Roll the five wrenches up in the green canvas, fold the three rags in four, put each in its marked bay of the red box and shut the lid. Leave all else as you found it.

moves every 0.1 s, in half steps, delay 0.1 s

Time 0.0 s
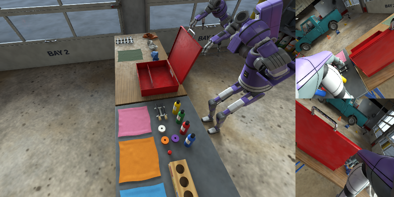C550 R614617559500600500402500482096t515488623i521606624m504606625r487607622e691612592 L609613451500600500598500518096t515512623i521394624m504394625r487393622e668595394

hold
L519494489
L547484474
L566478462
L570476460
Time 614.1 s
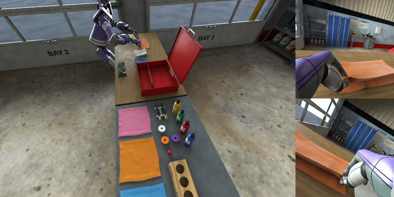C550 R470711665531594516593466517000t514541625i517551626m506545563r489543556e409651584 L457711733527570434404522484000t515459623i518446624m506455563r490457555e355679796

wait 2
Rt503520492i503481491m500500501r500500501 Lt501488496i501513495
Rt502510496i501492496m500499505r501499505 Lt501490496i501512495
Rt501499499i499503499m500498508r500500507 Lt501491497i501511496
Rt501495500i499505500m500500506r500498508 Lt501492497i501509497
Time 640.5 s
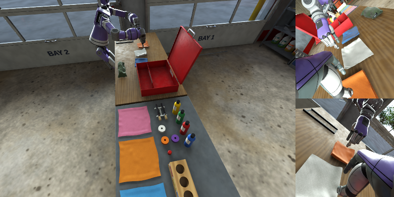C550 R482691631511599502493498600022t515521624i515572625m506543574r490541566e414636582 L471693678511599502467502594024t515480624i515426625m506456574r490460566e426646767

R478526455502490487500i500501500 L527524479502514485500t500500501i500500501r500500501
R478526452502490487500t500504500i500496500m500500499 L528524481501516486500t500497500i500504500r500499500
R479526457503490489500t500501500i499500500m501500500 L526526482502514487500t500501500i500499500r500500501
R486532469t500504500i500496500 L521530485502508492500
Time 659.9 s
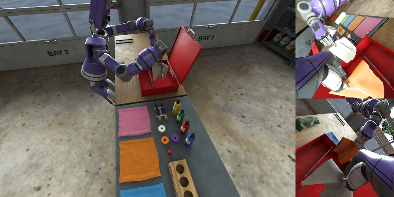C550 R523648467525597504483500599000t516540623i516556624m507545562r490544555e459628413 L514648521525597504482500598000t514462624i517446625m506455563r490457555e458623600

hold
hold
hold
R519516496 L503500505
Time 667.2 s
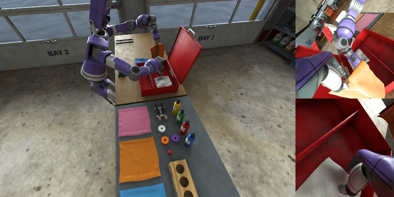C550 R532710499530591472484534593015t515525624i515568625m507543574r490540566e473650440 L521648548525597504482500598000t514462624i517446625m506455563r490457555e452625610

R498492513t500499500i500501500
R498492513498500501500t500498500i500502500
R498494513t499500500i499500500
R498488508503500501500t500499500i500502500
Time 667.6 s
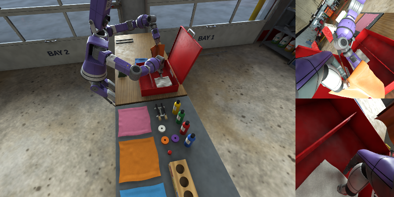C550 R532709502530591472484534592018t515523624i515570625m507543574r490540566e474650441 L521648548525597504482500598000t514462624i517446625m506455563r490457555e452625610

R497478502510498501500t500500499i499500500
R497472499513498502500t500498500i500501500
R497474499511500503500t500499500
R499472498511500503500t500499500i500501500
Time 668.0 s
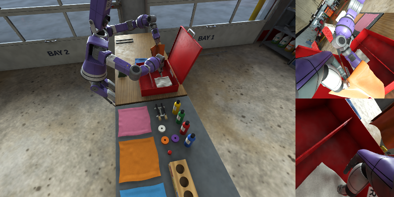C550 R531705503530592476483530594019t515523624i515571626m507543574r490540566e474649440 L521648548525597504482500598000t514462624i517446625m506455563r490457555e452625610

R497472499514500503500i500501500
R494470483513500502500
R489466458511500503500
R488462444511500503500
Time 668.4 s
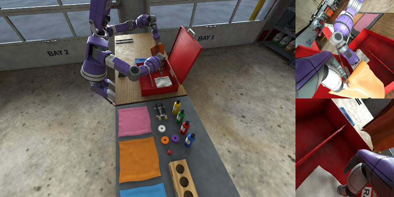C550 R530698502528595485482520596021t515522624i515572626m507543574r490540566e472648435 L521648548525597504482500598000t514462624i517446625m506455563r490457555e452625610

R487460440511500503500
R487462440511500503500
R486462438510500501500e470478450
R486462438510500501500
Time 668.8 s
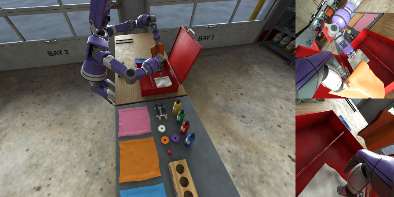C550 R528690490526596493482512598021t515522624i515572626m507543574r490540566e466645424 L521648548525597504482500598000t514462624i517446625m506455563r490457555e452625610

R487460440509500504500
R487464443509500504500
R488462442511500503500
R484462439508500502500
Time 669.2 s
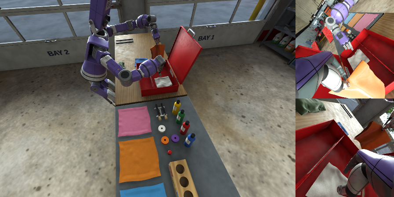C550 R525682478525597500482505598021t515522624i515572626m507543574r490540566e459641415 L521648548525597504482500598000t514462624i517446625m506455563r490457555e452625610

R481468441
R479470442
R480470444
R480470444
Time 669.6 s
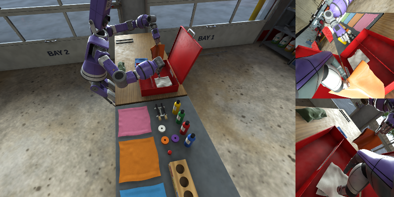C550 R521673464525597504482500598021t515522624i515572626m507543574r490540566e452637407 L521648548525597504482500598000t514462624i517446625m506455563r490457555e452625610

R480472444
R485478460
R493490481
hold
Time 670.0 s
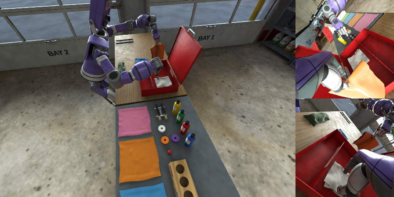C550 R517667452525597504482500598021t515522624i515572626m507543574r490540566e446633403 L521647548525597504482500598000t514462624i517446625m506455563r490457555e452625610

hold
hold
hold
hold
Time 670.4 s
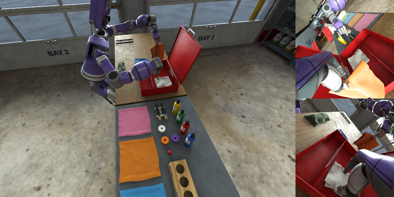C550 R517667452524597504482500598021t515522624i515572626m507543574r490540566e446633403 L521648548525597504482500598000t514462624i517446625m506455563r490457555e452625610

hold
hold
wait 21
L506504475e511494484
L511508449e521490469
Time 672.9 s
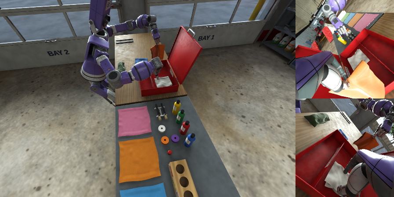C550 R517667452524597504482500598021t515522624i515572626m507543574r490540566e446633403 L521648548525597504482500598000t514462624i517446625m506455563r490457555e452625610

L514508438
L515510440
L513508441
L513508441
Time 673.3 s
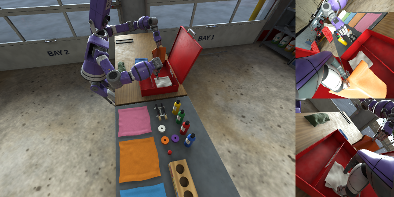C550 R517667452524597504482500598021t515522624i515572626m507543574r490540566e446633403 L524649536524597504482500598000t514462624i517446625m506455563r490457555e457624602

L513508441
L513508441
L514506442
L514508442
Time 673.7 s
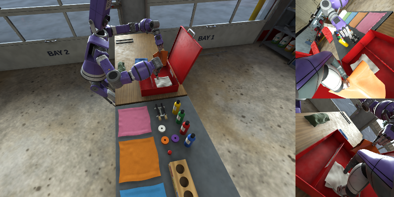C550 R517667452524597504482501598021t515522624i515572626m507543574r490540566e446633403 L527651523524597504482500598000t514462624i517446625m506455563r490457555e462624592

L510514447502500499500
L509522453e511498463
L506524456
L507522458
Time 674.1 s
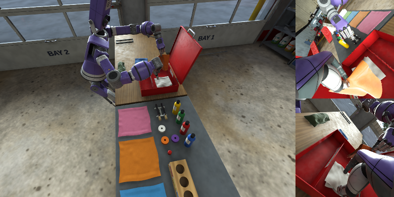C550 R517667452524597504482501598021t515522624i515572626m507543574r490540566e446633403 L530655511524597505482499598000t514462624i517446625m506455563r490457555e465624582

L507522458
L506526456
L506524456
L506524459e502500461
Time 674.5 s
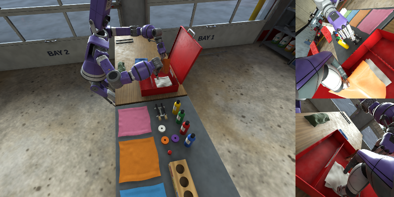C550 R517667452524597504482501598021t515522624i515572626m507543574r490540566e446633403 L531660501524597505482499598000t514462624i517446625m506455563r490457555e466626573

L505524474e502500476
L503524486t502491497i501509497e500508488
L500528493t502492497i501508497e500514496
L501524495
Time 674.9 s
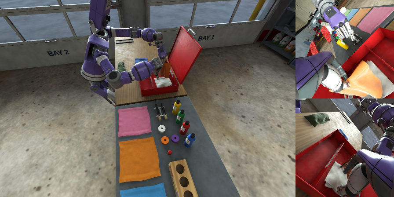C550 R517668452524597504482500598021t515522624i515572626m507543574r490540566e446633403 L533666495524597505482499598000t514462624i517446625m506455563r490457555e467627567

L500528493
L501526495t502492498
L499522503497500499500
L497520514496500500500
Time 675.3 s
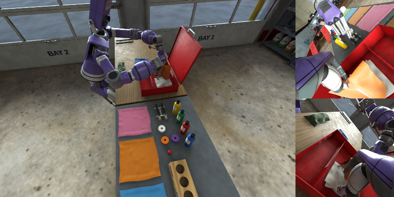C550 R517667452524597504482500598021t515522624i515572626m507543574r490540566e446633403 L533671494524597505482500598000t514462624i517447625m506455563r490457555e467630566

L497518518496500500500
L498518520495500499500
L497518518
L495520519496500500500
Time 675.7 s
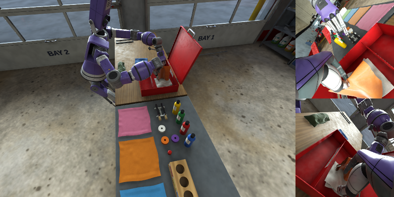C550 R517667452524597504482500598021t515522624i515572626m507543574r490540566e446633403 L532675497525597501482503598000t514461624i517446625m506455563r490457555e466634571

L496518521
L496516521497500499500
L497516523497500499500
L497518523496500500500
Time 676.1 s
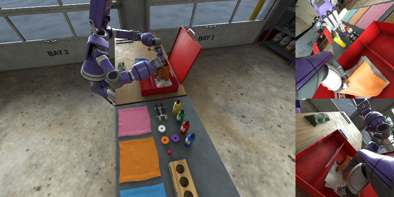C550 R517667452524597504482500598021t515522624i515572626m507543574r490540566e446633403 L532679501525597499482505598000t514461624i517446625m506455563r490457555e464637577

L496518521
L495518522497500499500
L496516524497500499500
L497518523497500499500
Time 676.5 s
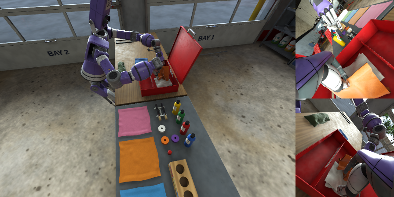C550 R517667452524597504482500598021t515522624i515572626m507543574r490540566e446633403 L531683506526597497482508598000t514461624i517446625m506455563r490457555e463641582

L497520523e493508523
L497524525e491508524
L495526526
L495526526
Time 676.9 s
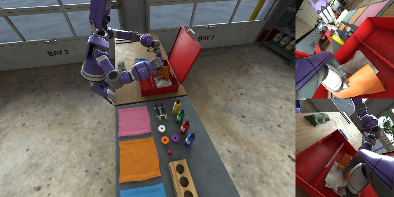C550 R517667452524597504482500598021t515522624i515572626m507543574r490540566e446633403 L530687511526596495482509598000t514461624i517446625m506455563r490457555e461643587

L495526526
L498524527
L497526525
L495526526
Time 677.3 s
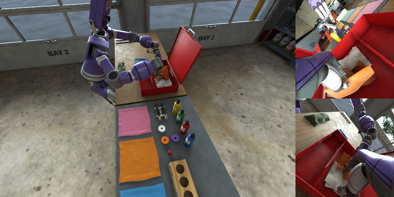C550 R517667452524597504482500598021t515522624i515572626m507543574r490540566e446633403 L529693517526596495482509598000t514461624i517446625m506455563r490457555e458647591

L496524524501500502500
L497522518503500501500
L499520517504500500500
L496520516505500501500
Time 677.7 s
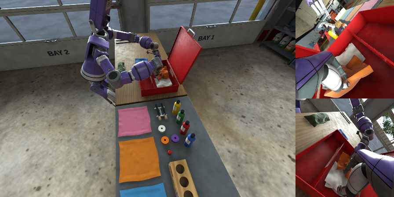C550 R517667452524597504482500598021t515522624i515572626m507543574r490540566e446633403 L528699522526597496482508598000t514461624i517446625m506455563r490457555e456649593

L497520518505500501500
L497520518
L497520518504500500500
L496520516505500501500
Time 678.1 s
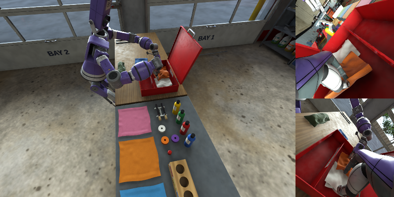C550 R517667452524597504482500598021t515522624i515572626m507543574r490540566e446633403 L527703526525597500482505598000t514461624i517446625m506455563r490457555e455651595

L498516515505500501500
L498514513
L497512511504500500500
L497512511505500501500
